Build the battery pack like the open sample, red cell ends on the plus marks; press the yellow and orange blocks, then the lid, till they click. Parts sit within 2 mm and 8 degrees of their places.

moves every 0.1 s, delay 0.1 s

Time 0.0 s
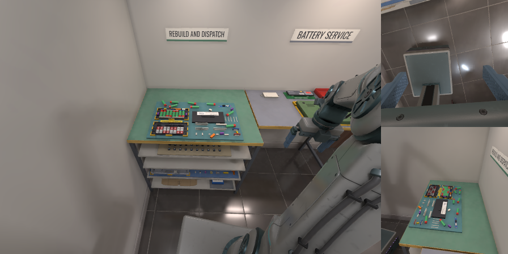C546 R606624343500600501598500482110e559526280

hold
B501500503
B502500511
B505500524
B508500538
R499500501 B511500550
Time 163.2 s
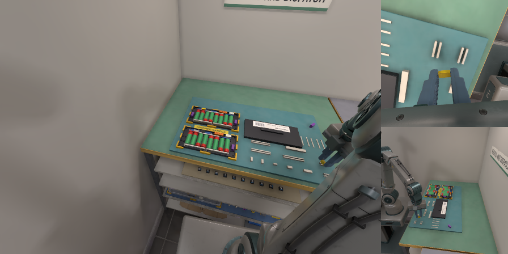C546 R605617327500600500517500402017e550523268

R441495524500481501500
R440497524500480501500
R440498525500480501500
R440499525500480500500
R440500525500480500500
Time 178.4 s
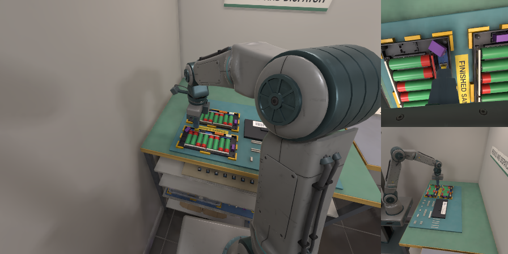C546 R504619367500600500539500592027e535529290

R484496500500528500500
R484498501500527500500
R486500501500523500500
R491500501500516500500
R494500500500510500500
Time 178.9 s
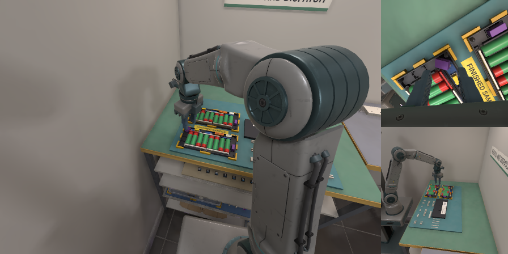C546 R498618367500600500570500572038e532529292

R498500500500505500500
hold
hold
R500500500501504501500
R500501500502509502487
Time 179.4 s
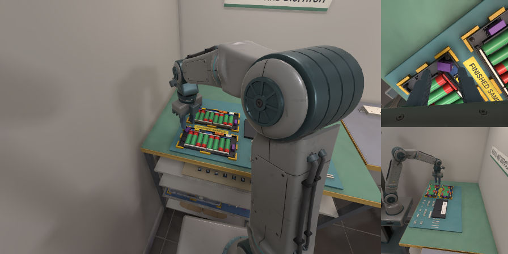C546 R498618367499600501575500566038e532529292

R501500500504517503500
R502500501505525504500
R503500502507533504500
R503501503509537504500
R503500503511539503500
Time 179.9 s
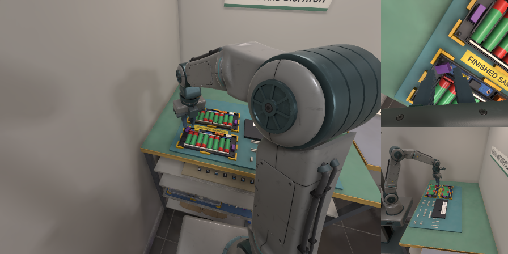C546 R499619368496599514598501521025e533527286

R503500502511540502500
R503500503511540500500
R503501503510540499500
R503501503510540498500
R503501502510539497500
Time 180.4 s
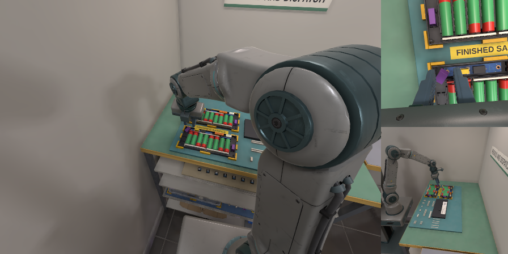C546 R500619369513595529589502454025e530526281

R503500502509535495500
R502500502507529495500
R502500502505520497500
R502501501503513498500
hold
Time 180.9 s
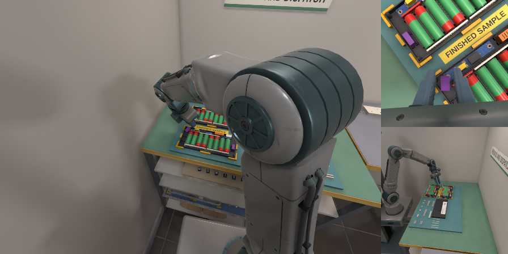C546 R501619370530591529565503424025e524528284

hold
hold
R500500500500500500494
R499503500
R499505499499500501500
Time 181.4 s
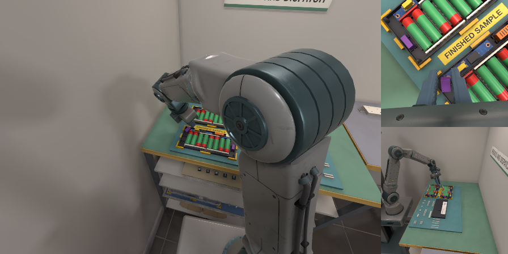C546 R501620370530591529564503423019e523529284

R500506499
R500506500
R500506500499500500500
R500506500
R500504500
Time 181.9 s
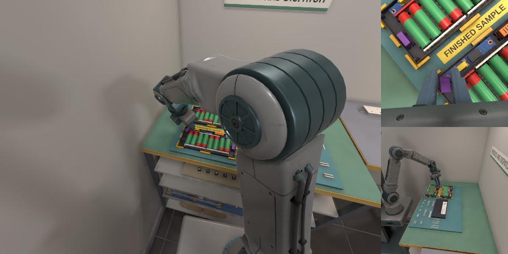C546 R501623370529592527564502423019e523529286

R500503500
hold
hold
R500500500500500500490
hold
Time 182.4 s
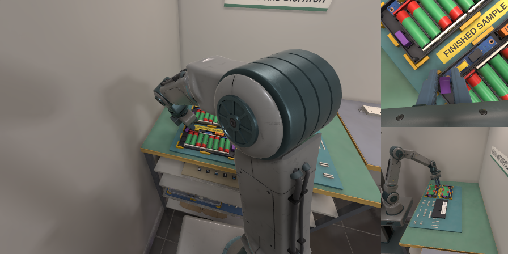C546 R501624370529592527564503423014e522529286

hold
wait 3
R500496500
R500491500
R500484500
R501482502
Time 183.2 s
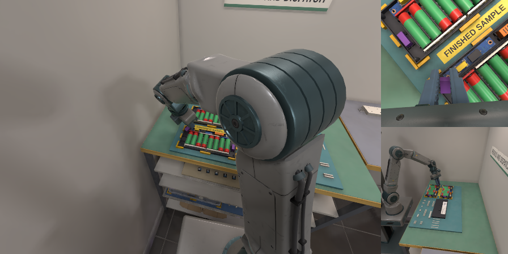C546 R501620370529592528564503423014e523529285

R505484512498499502500
R510488525496497504500
R516493540493494506500
R518497549492493508500
R520502555491492509500
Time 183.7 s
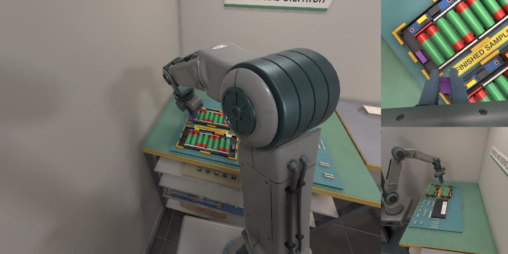C546 R507615387518596520570501428014e525532294

R521505556491492508500
R521509555490491508500
R520511553491492508500
R518514546492493506500
R513515536494494505500
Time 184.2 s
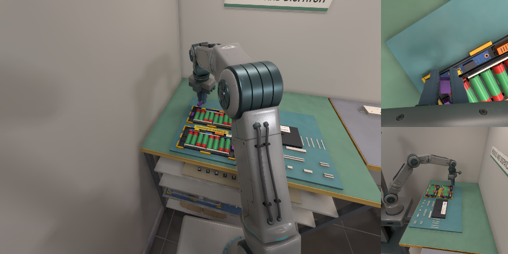C546 R516619411505600507578500438014e529548321

R507515523496496503500
R504512512
R501507504
hold
R500500500500500500500
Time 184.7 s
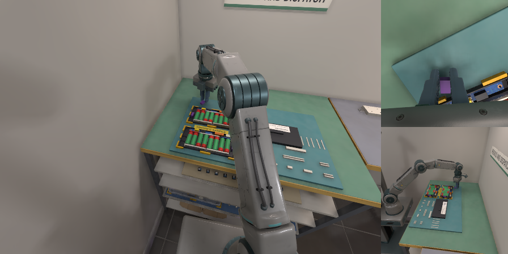C546 R518624417502600503580500440014e531556329

hold
hold
R500501499498500501500
R499503499496500503500
R500506499494500504500
R500506500496500503500
